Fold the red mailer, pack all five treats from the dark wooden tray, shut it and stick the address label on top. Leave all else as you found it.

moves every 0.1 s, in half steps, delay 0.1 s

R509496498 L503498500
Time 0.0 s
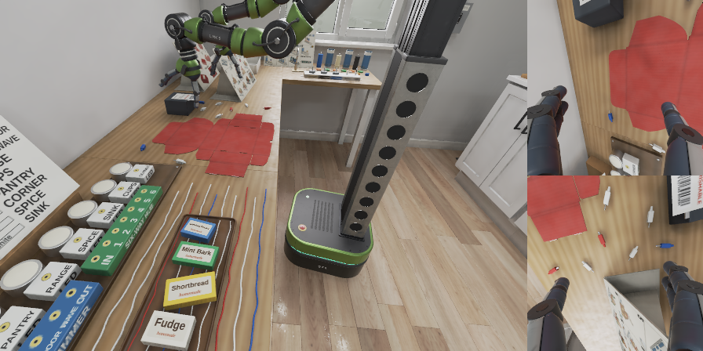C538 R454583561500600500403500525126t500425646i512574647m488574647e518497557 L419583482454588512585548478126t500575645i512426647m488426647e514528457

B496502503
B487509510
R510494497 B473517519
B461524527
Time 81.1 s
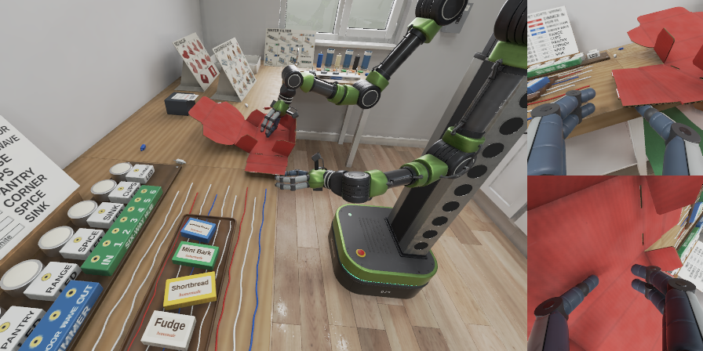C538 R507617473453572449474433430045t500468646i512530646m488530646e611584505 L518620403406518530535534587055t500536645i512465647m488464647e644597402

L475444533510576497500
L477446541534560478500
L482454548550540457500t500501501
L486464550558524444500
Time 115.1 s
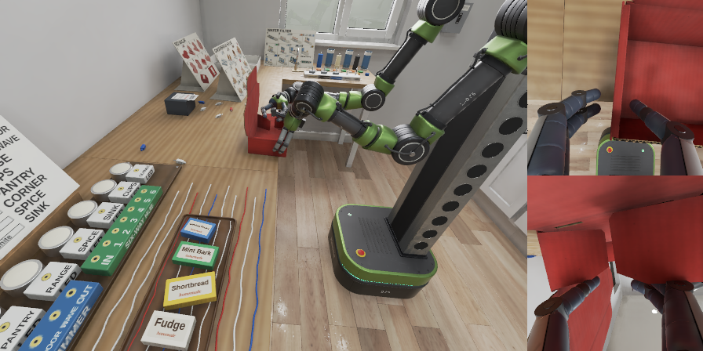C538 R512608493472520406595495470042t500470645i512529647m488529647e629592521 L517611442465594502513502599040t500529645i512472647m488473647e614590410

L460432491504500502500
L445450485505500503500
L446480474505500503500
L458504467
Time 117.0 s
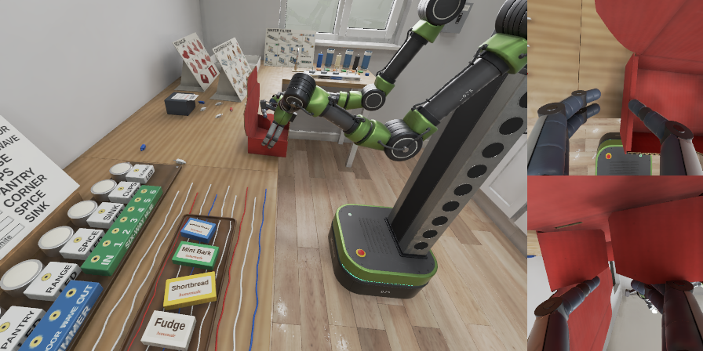C538 R512608493472520406595495471042t500470645i512529647m488529647e628592521 L507605437462592508513497599039t500528645i512472647m488472647e606586408

R502498493t500498500i500503500m500502500 L502492512492500499500t500504502
R501484489t500495500i500505500m500505500 L504468530487500503500t500505502
R509464485t500494500i500507500m500506500 L504458563481502508500
R521448494t500494501i500506500 L506456595477502513500t500501500
R538450526 L507476612476502514500t500498499
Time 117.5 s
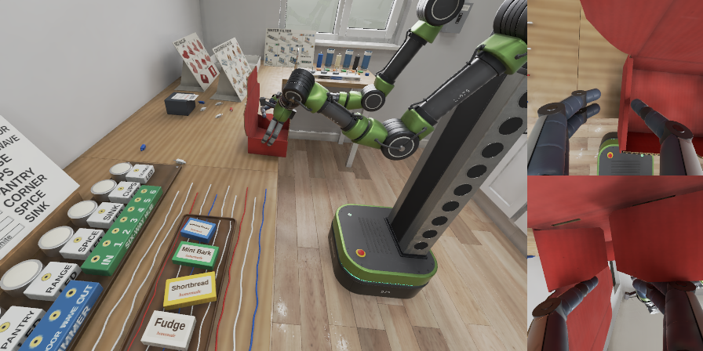C538 R512607491472520406595495471049t500466645i512532647m488533647e629593521 L507603440462592503513502599043t500532647i512472647m488472647e605586410

R552466556495504497500t500499500m500501500 L501502614478500515500
R554486565484518477500 L492540596t500498499
R549496555475534456500 L487576574492500506500t500499499
R545500541467546439500 L489604544
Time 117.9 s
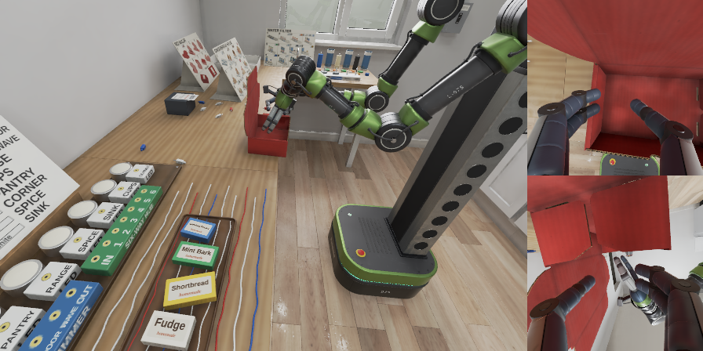C538 R518600497470518406595492468055t500463645i512535647m488535647e635594521 L507601456456589493513514598041t500530646i512472647m488472647e604584419

R543500532462554433500 L495610522
R542498530460558430500 L501592507
R540498532458558428500 L501564502
R539498530460558427500 L503542500
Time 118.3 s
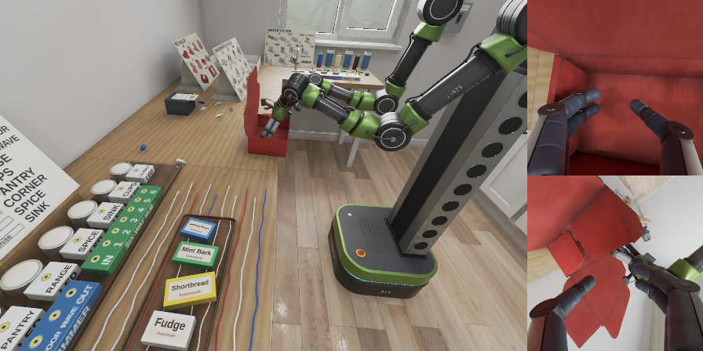C538 R525601504450515415571451450055t500463645i512535647m488535647e649597518 L505618462455589491513516598040t500529646i512472647m488472647e607585421

R538498531460558427500 L502532499
R538498531460558427500
R538498531460558427500 L502522496
R538498531460558427500
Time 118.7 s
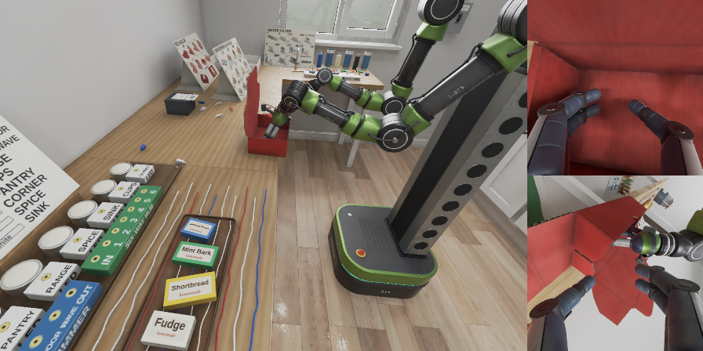C538 R530600508435519427536423447055t500463645i512535647m488535647e653597516 L505621463454588493513515598038t500527645i512472647m488472647e608586420

R536498530460558427500 Lt500503502
R536498530460558427500 Lt500504502
R532498528462554430500
R523498520473538450500 Lt500506503
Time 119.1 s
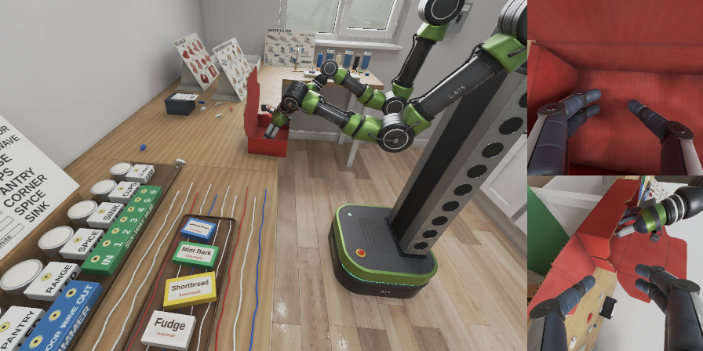C538 R536600514424535446483408465055t500463645i512535647m488535647e652597517 L505621463454588494513514598037t500526644i512472647m488472647e608586420

R513498510484522470500
Lt500507503
hold
Lt500508502
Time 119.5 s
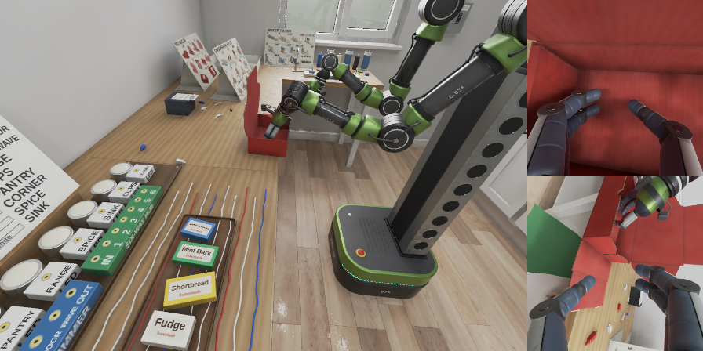C538 R539601516424543452463410477055t500463645i512535647m488535647e649597517 L505621463454588494513514598037t500526645i512472647m488472647e608586420

Lt500508502
R501502502496504501500 Lt500509502
R507512509479522499500
R514522517459542497500 Lt500509502
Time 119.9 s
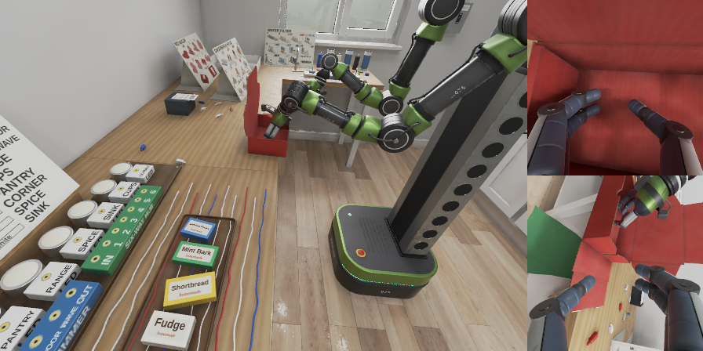C538 R539601516423543452463410478055t500463645i512535647m488535647e649597517 L505621463454588494513514598038t500527645i512472647m488472647e608586420

R520530525445558495500 Lt500509502
R522534528437566494500 Lt500510502
R524536530434570494500
R522536528432570495500
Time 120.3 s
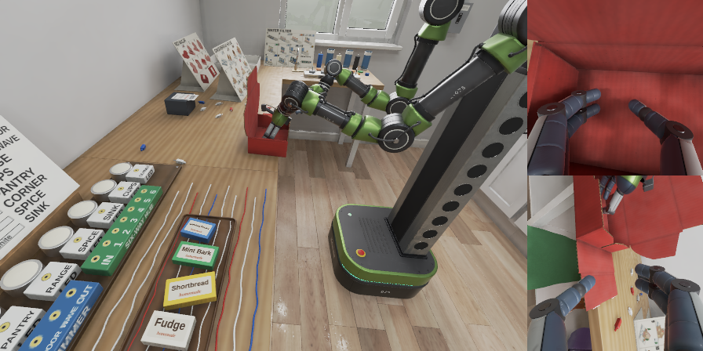C538 R541605521411533468460411520055t500463645i512536647m488535647e661598514 L505621463454588494513514598039t500528645i512472647m488472647e608586420

R521536529432572495500 Lt500510503
R521536529432570495500
R521536529432570495500 Lt500511503
R521536529432570495500 Lt500511502
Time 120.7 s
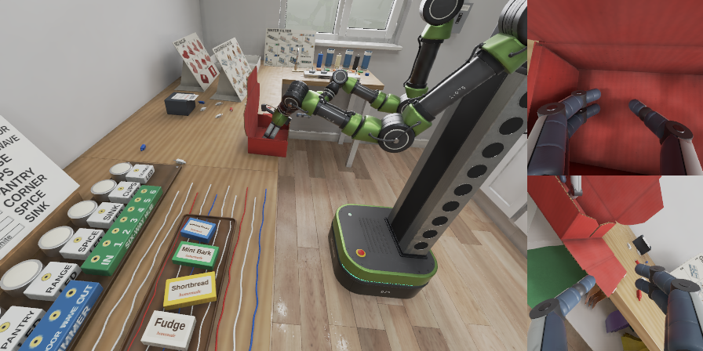C538 R544610525405528489471424558055t500463645i512536647m488535647e669597511 L505621462454588494513514598039t500528646i512472647m488472647e608586420

R521536529432570495500
R520538528433570497500
R520546525433568499500 Lt500512502
R517558522432566508500
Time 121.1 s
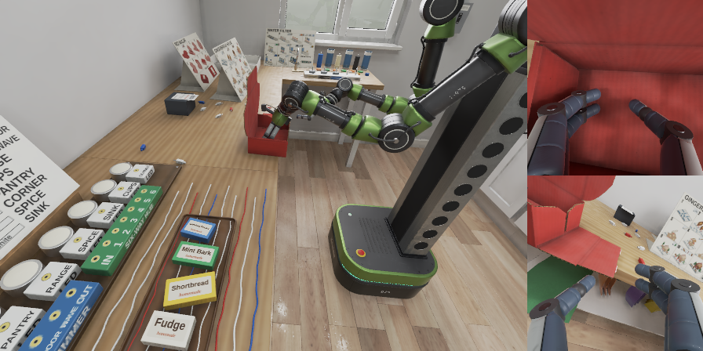C538 R547616531407532517501455589055t500463645i512536647m488535647e680595507 L505621462454588494513514598039t500528646i512472647m488472647e608586420

R514580512434556519500
R509598505440550530500
R491590507457538529500
R463566511474526518500
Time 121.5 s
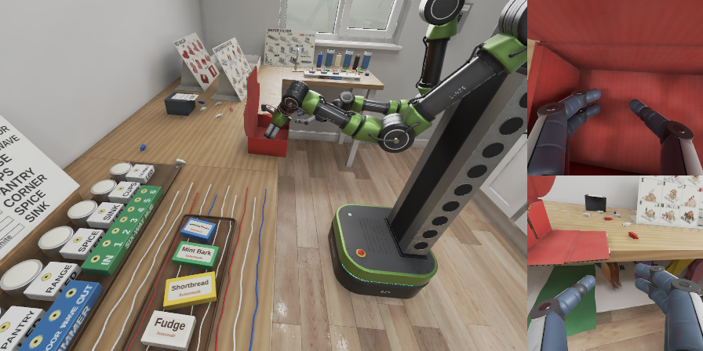C538 R549626532410530530527485595055t500463645i512536647m488535647e684594506 L505620462454588494513514598040t500529646i512472647m488472647e608586420

R436532515 Lt500512502
R420508515
R427482512506492501500
R447460511517476502500
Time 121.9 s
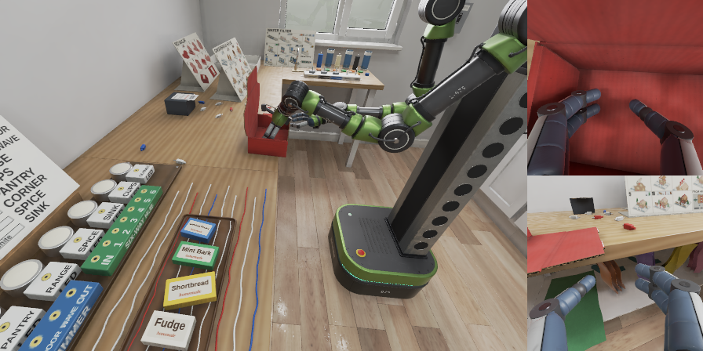C538 R539631535410527535535493594055t500463645i512536647m488535647e676596510 L505620462454588494513514598040t500528646i512472647m488472647e608586420

R465450510528456503500
R473448508539440505500 Lt500513502
R475452507545426505500
R474452503543420506500
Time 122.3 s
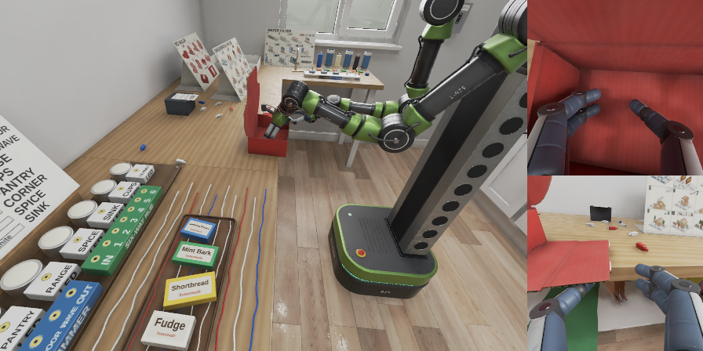C538 R534625535404522519514480597055t500463645i512536647m488535647e670597511 L505620462454588494513514598040t500529646i512472647m488472647e608586420

R472450497532414508500
R470446488515412506500
R471444477486422498500
R475446466458440485500t500500501
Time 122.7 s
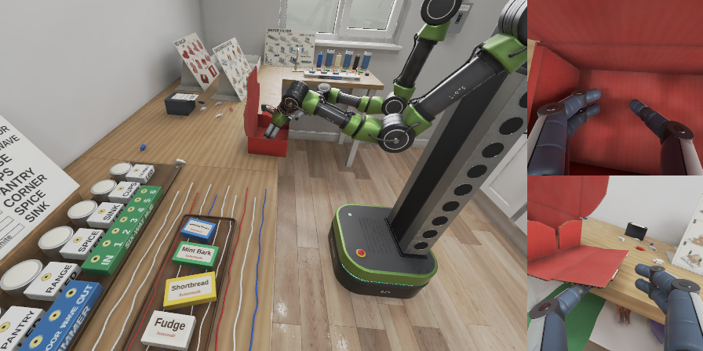C538 R529617533404518479474465590055t500463645i512536647m488535647e655598517 L505620462454588494513514598040t500529646i512472647m488472647e608586420

R479454458438460470500
R484464454428478458500
R489472450425492447500
R492480448426500442500
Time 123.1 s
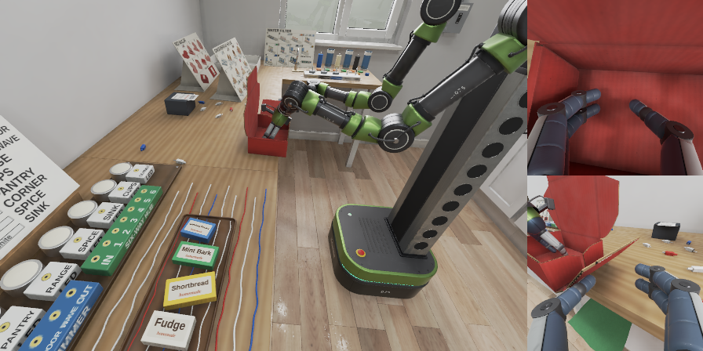C538 R526610526415521452452504588055t500464646i512536647m488535647e640595526 L505621462454588494513514598040t500528645i512472647m488472647e608586420

R494486457442504449500 Lt500514502
R496492472t500500499
R499496486482502484500t500499499
hold
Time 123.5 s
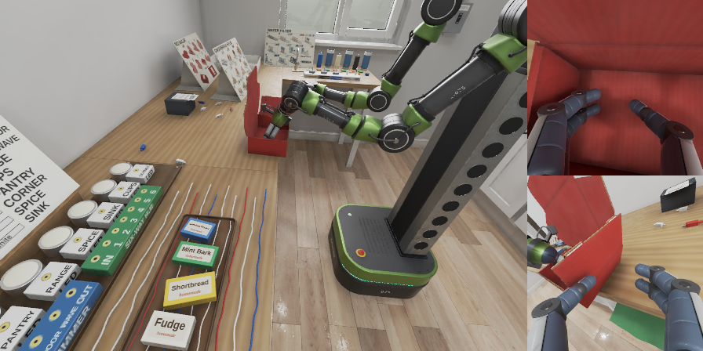C538 R526609521419527448457534584054t500465646i512536647m488535647e640595525 L505621462454588494513514598040t500529645i512472647m488472647e608586420

hold
hold
R501500489486506486500t500498500
R503498478474510470500
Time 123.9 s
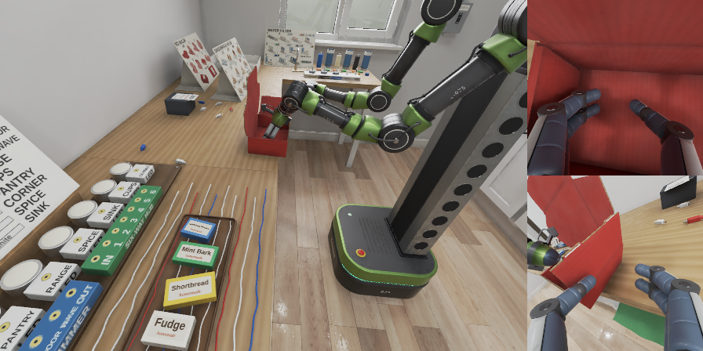C538 R526609520419527447458537583054t500465645i512536647m488535647e640595525 L505621462454588494513514598040t500529645i512472647m488472647e608586420

R504498469462516459500t500497501
R505498465457518452500 Lt500514502
R506496459454522452500
R505494455451524455500
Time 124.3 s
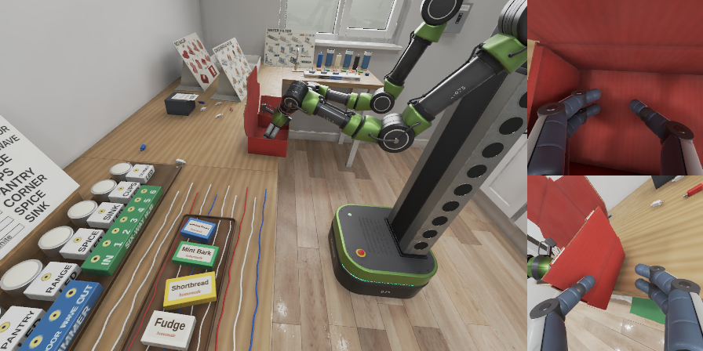C538 R527608515422535448478561576055t500463646i512536647m488535647e644596522 L505621462454588494513514598040t500529645i512472647m488472647e608586420

R506494449451528457500t500499500
R505494448449526461500 Lt500515502
R501494443451518470500
R495496443457506478500
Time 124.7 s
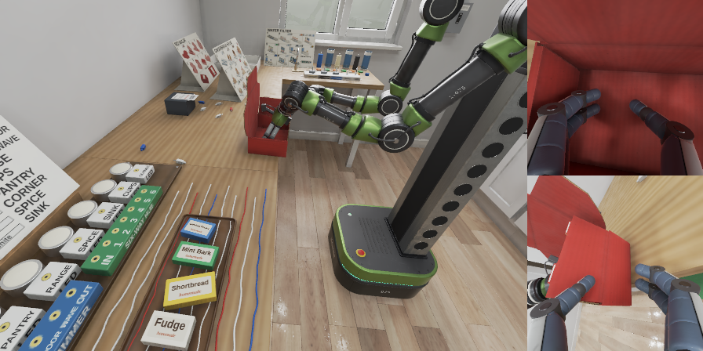C538 R527607508424539449502581558055t500463646i512536647m488535647e651597518 L505621462454588494513514598040t500529645i512472647m488472647e608586420

R491498443480496485500
R486500447504490486500
R487504454532488485500
R489508463549486481500
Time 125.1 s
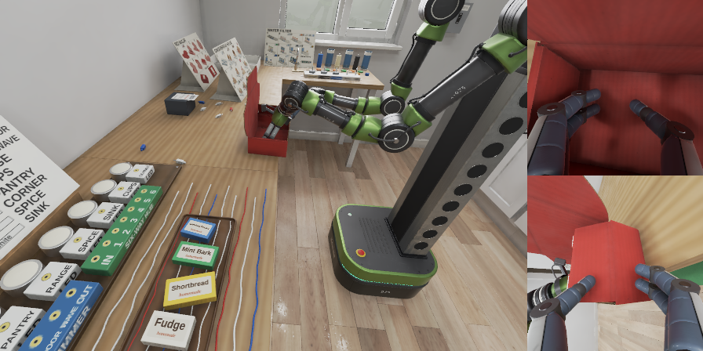C538 R526607500428542445507584554055t500463645i512536647m488535647e650597517 L505621462454588494513514598040t500529645i512472647m488472647e608586420

R492518471559484478500
R493526478560484476500 Lt500514502
R493524485545488480500
hold
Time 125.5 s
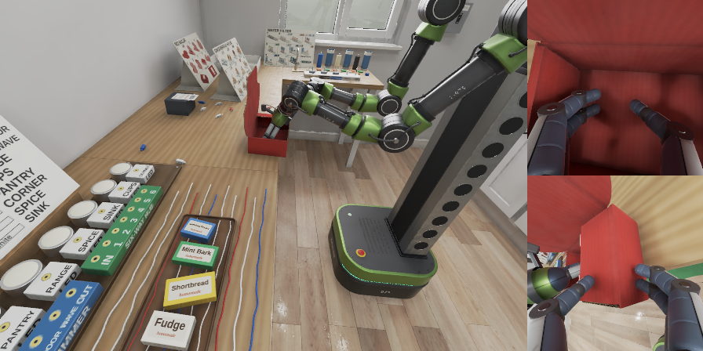C538 R525610496437562454510566575057t500462646i512536647m488536647e647597517 L505621462454588494513514598040t500529645i512472647m488472647e608586420

Rt500501500
hold
hold
Rt500502500
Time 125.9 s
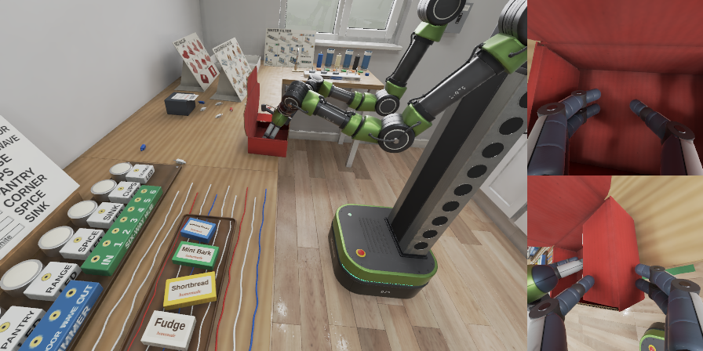C538 R525612496440568458511559580056t500462646i512536647m488536647e644596518 L505621462454588494513514598040t500529645i512472647m488472647e608586420

R500502500504498499500t500501500i500496500m500496500
R499508498511498494500t500499500i500495500m500495500
R498514497520496489500t500499500
R498516497527494486500i500495500m500501500
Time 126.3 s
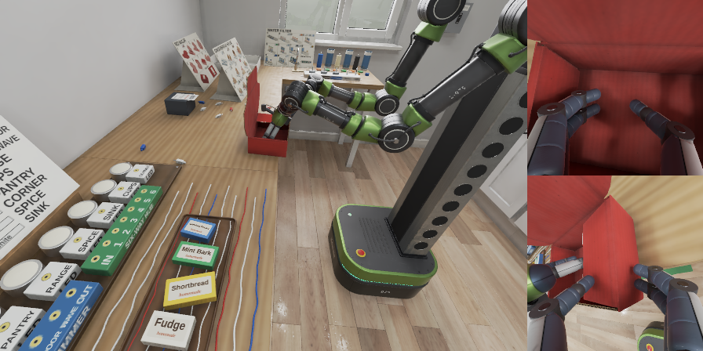C538 R525612496442570459511557581054t500462645i512532647m488533647e643596518 L505621462454588494513514598040t500529645i512472647m488472647e608586420

R499514496532494485500i500495500
R499512498533494484500i500495500
R498510501532496485500i500495500m500501500
R498510501530496486500i500495500
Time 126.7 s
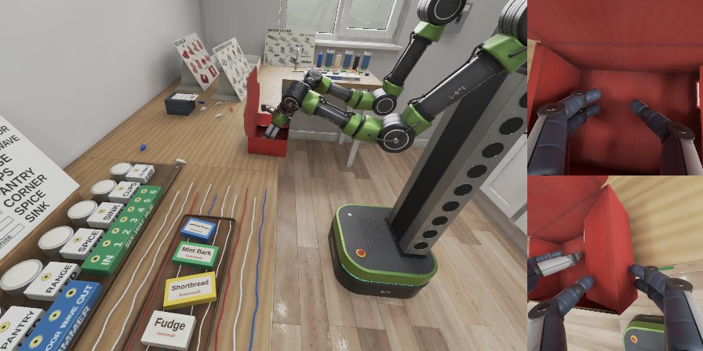C538 R525614495448580469512543590053t500461645i512527647m488534647e640596517 L505621462454588494513514598040t500529645i512472647m488472647e608586420

R498510501530498486500i500495500
R498510501528498488500i500495500
R498508504528498488500i500495500
R498508504528498488500i500495500
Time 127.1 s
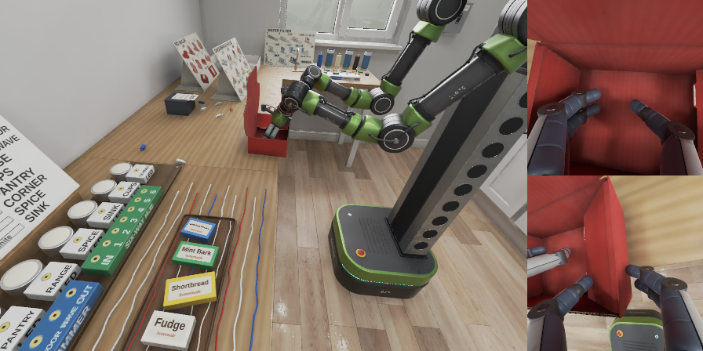C538 R525616496454587481513528595051t500460645i512522647m488534647e636595517 L505621462454588494513514598040t500529645i512472647m488472647e608586420

R498508504528498488500i500495500
R498508504527498486500i500495500
R499506506527498486500t500506499i500497498m500495499
R499506506526500487500t500507499
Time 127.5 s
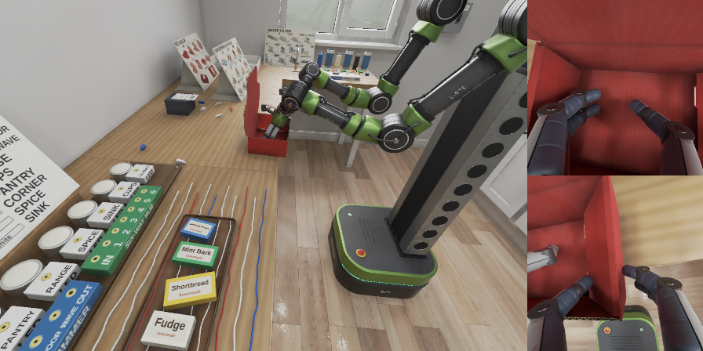C538 R525617497460591494513513598048t500460645i512517647m488534647e632594515 L505621462454588494513514598040t500529645i512472647m488472647e608586420

R499506506524500489500i500498499
R500504503519500492500t500506500i500498500m500497500
R501502504513500494500i500498500 Lt500513503
Rt500505500i500497500m500497500
